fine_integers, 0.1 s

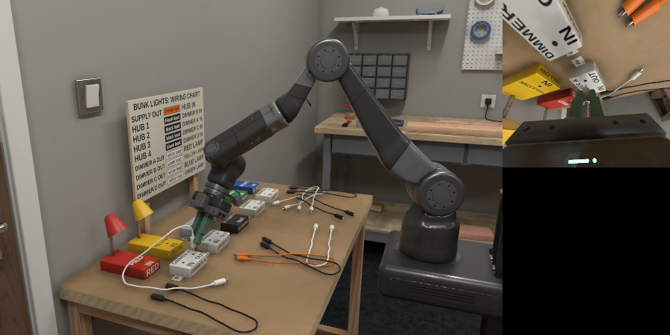R 632 249 73, 20 55 -81, -94 34 0, 12. Base. Camera 81 1183 567, 37 -89 -27, -92 -38 -1
63190,24911,7299,-14789,21192,4856,1227,0,0,0

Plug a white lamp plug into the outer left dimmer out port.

63191,24902,7303,-14787,21190,4858,11,9,-16,3
